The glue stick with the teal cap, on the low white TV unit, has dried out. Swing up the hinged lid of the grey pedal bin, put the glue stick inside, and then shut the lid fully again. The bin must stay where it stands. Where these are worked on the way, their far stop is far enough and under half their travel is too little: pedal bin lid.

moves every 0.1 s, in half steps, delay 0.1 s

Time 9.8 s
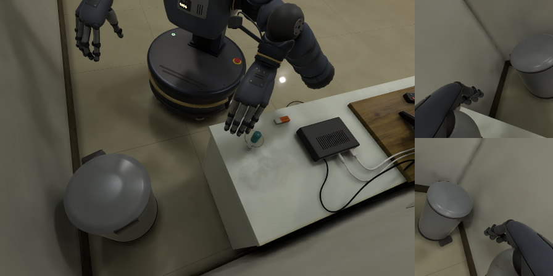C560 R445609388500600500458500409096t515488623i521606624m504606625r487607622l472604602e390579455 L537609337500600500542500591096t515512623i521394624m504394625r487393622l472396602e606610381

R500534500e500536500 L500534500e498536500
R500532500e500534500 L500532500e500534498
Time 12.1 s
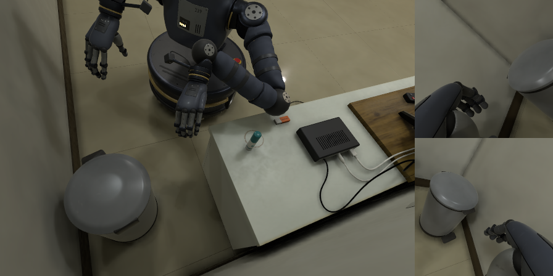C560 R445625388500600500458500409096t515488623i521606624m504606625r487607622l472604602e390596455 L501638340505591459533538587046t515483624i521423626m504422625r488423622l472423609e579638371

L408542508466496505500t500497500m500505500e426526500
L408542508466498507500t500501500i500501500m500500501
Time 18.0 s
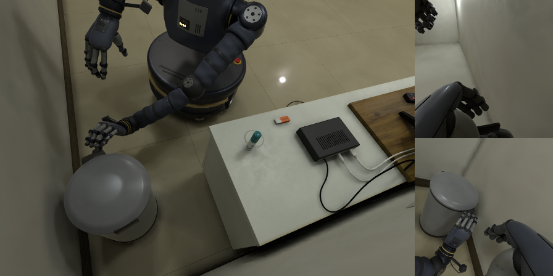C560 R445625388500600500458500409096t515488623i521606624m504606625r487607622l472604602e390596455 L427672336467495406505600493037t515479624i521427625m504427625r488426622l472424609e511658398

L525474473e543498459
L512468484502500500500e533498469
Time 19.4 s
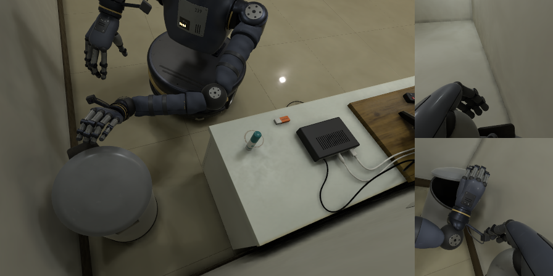C560 R445625388500600500458500409096t515488623i521606624m504606625r487607622l472604602e390596455 L441625317477504403484598508038t515480624i521427625m504427625r488426622l472424609e529641377

L542432437510492510500e515462480
L544436435512492510500e514466484
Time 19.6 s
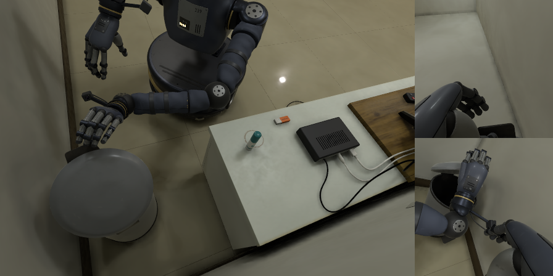C560 R445625388500600500458500409096t515488623i521606624m504606625r487607622l472604602e390596455 L445619312479506403480597510038t515480624i521427625m504427625r488426622l472424609e530639376

L548444431512492508500e510468484
L550452427512490508500e512468488
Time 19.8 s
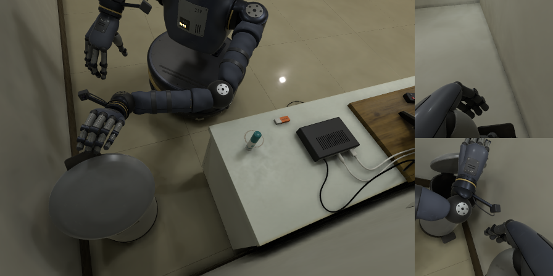C560 R445625388500600500458500409096t515488623i521606624m504606625r487607622l472604602e390596455 L449612305481510402476596514037t515479624i521427625m504427625r488426622l472424609e531635374

L550458427512490508500
L548464429512492506500t499499500
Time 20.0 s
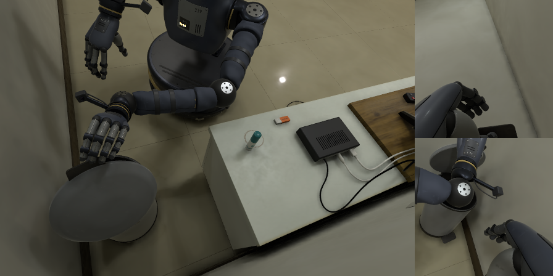C560 R445625388500600500458500409096t515488623i521606624m504606625r487607622l472604602e390596455 L456606295485515402472594519036t515479624i521427625m504427625r488426622l472424609e533630372

L544476435510494506500
L538484443508494506500
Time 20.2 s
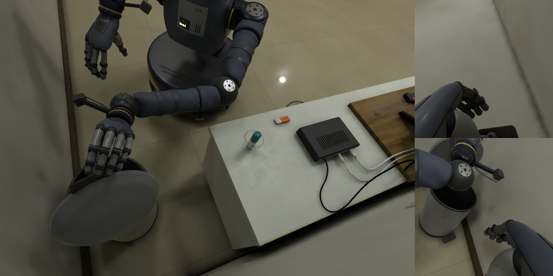C560 R445625388500600500458500409096t515488623i521606624m504606625r487607622l472604602e390596455 L462602287488519403469592522036t515479624i521427625m504427625r488426622l472424609e534627371

L529490455508496504500t499500500
L521492467506498502500t500501500
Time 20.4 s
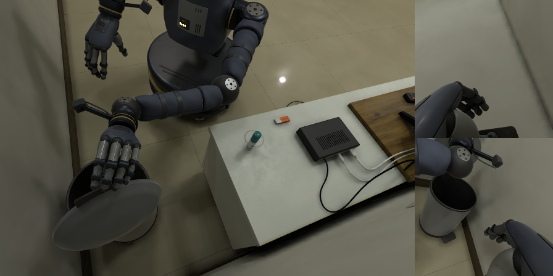C560 R445625388500600500458500409096t515488623i521606624m504606625r487607622l472604602e390596455 L466601281489522403466591524036t514478624i521427625m504427625r488426622l472424609e533626371

L512496482
Lt501501500
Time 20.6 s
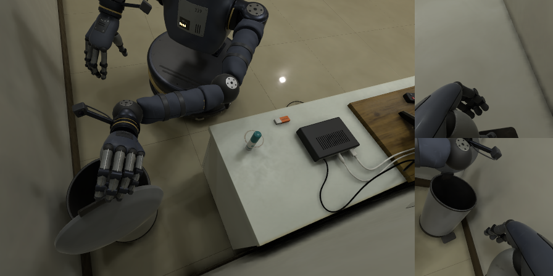C560 R445625388500600500458500409096t515488623i521606624m504606625r487607622l472604602e390596455 L468600278490524403466590526037t514479624i521427625m504427625r488426622l472424609e533625371

hold
hold
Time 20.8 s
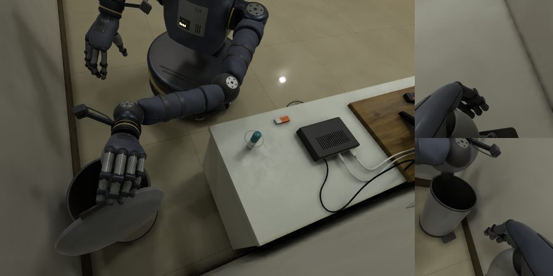C560 R445625388500600500458500409096t515488623i521606624m504606625r487607622l472604602e390596455 L468600278489523403466590526037t515479624i521427625m504427625r488426622l472424609e533625371

L512476512502500498500t500509500i500491500m500491500r500492500l501493500
L525452525504502496500e544484483
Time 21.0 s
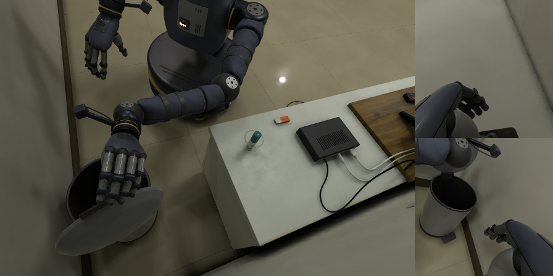C560 R445625388500600500458500409096t515488623i521606624m504606625r487607622l472604602e390596455 L469599279490524404466590526040t515481624i521426625m504425625r488425622l472422610e535625370

L547442537510504492500l500493500
L563448544516508486500r500497500
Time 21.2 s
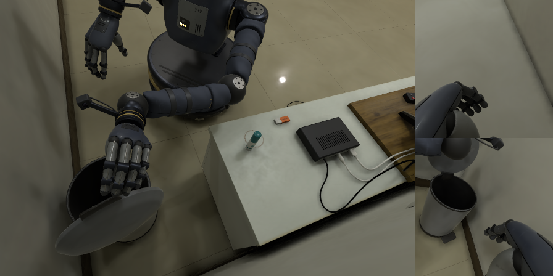C560 R445625388500600500458500409096t515488623i521606624m504606625r487607622l472604602e390596455 L472594281489526404468590528052t515487624i521419625m504419625r488419622l473417610e538623369

L575460546522510485500
L579474548526512483500e602482491
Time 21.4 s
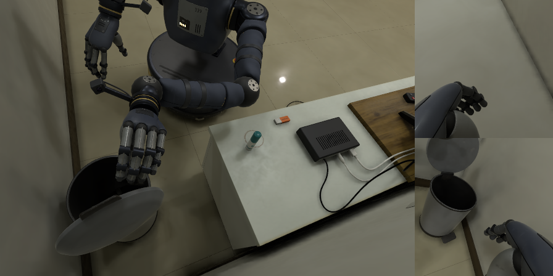C560 R445625388500600500458500409096t515488623i521606624m504606625r487607622l472604602e390596455 L482588288487536408476589538055t515488624i521418625m504418625r487418622l472415610e554622366

L579488546527514481500
L577498544527514481500
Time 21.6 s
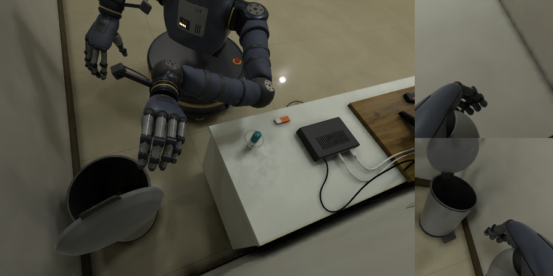C560 R445625388500600500458500409096t515488623i521606624m504606625r487607622l472604602e390596455 L490587293486546412484586548055t515488624i521418625m504418625r487417622l472415610e565620366

L575506542528512483500
L575510542530512483500
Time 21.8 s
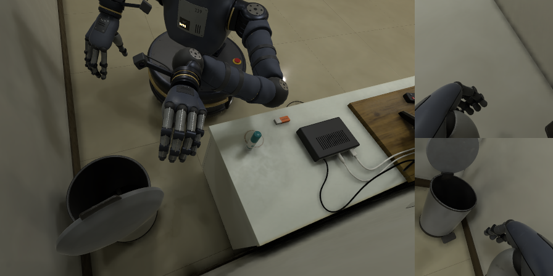C560 R445625388500600500458500409096t515488623i521606624m504606625r487607622l472604602e390596455 L499588298485556419493582557055t515488624i521418625m504418625r487417622l472415610e575619367

L575516542530512483500e580482518
L575520542530512485500e575480522
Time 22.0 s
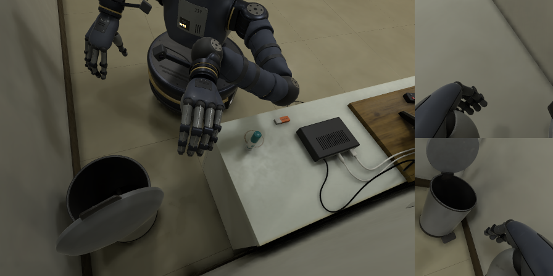C560 R445625388500600500458500409096t515488623i521606624m504606625r487607622l472604602e390596455 L507590303486566426501575566055t515488624i521418625m504418625r487417622l472415610e584617369

L575526540530512485500e573488526
L573530540530512485500e567492528
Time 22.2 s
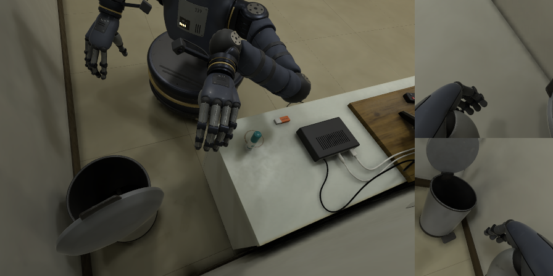C560 R445625388500600500458500409096t515488623i521606624m504606625r487607622l472604602e390596455 L515593308486574435508567574055t515488624i521418625m504418625r487417622l472415610e592616372

L573534542532510487500e563492530
L573534544532510487500e563492534
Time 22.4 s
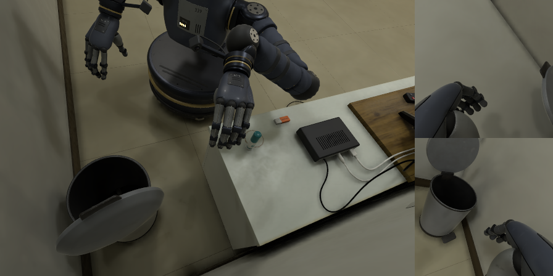C560 R445625388500600500458500409096t515488623i521606624m504606625r487607622l472604602e390596455 L521596312488580442513560579055t515488624i521418625m504418625r487417622l472415610e596616374

L573538542532510487500
L573542542532510487500
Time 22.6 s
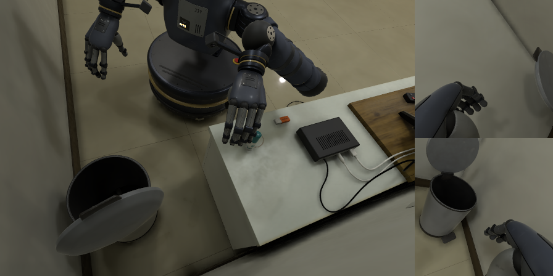C560 R445625388500600500458500409096t515488623i521606624m504606625r487607622l472604602e390596455 L532602318491589455520546586055t515488624i521418625m504418625r487417622l472415610e606615379

L573546542532510487500
L571550544532510487500
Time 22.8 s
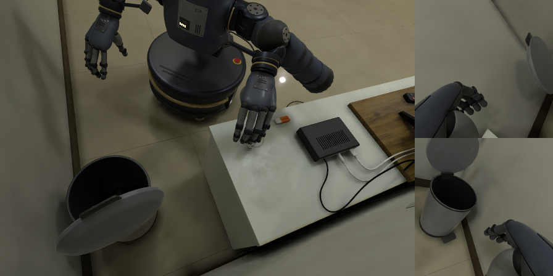C560 R445625388500600500458500409096t515488623i521606624m504606625r487607622l472604602e390596455 L540607323494594466526534590055t515488624i521418625m504418625r487417622l472415610e613615384

L569552542530510489500
L567554540530508489500
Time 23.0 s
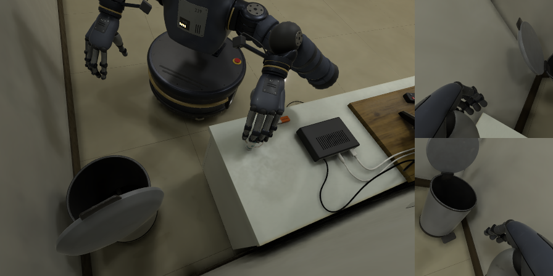C560 R445625388500600500458500409096t515488623i521606624m504606625r487607622l472604602e390596455 L548613329497597477531522593055t515488624i521418625m504418625r487417622l472415610e619615390

L557554534526506491500
L547554527522506493500
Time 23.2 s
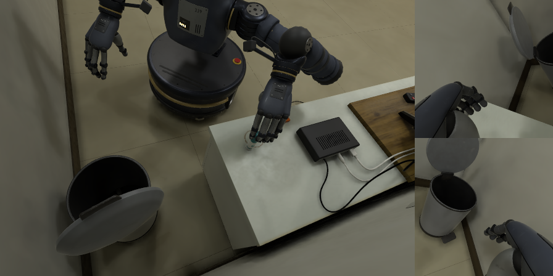C560 R445625388500600500458500409096t515488623i521606624m504606625r487607622l472604602e390596455 L553618332500599485533514593055t515488624i521418625m504418625r487417622l472415610e622615392

L533550521516504494500
L520542513510502496500
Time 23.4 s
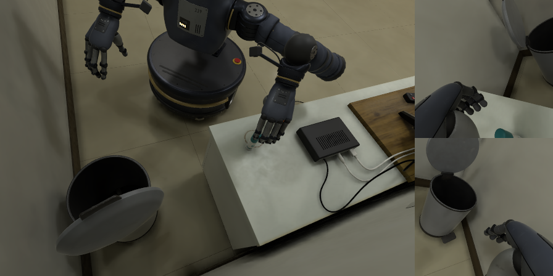C560 R445625388500600500458500409096t515488623i521606624m504606625r487607622l472604602e390596455 L559625336502600494535505593055t515488624i521418625m504418625r487417622l472415610e627615399

L510524506
L504508502
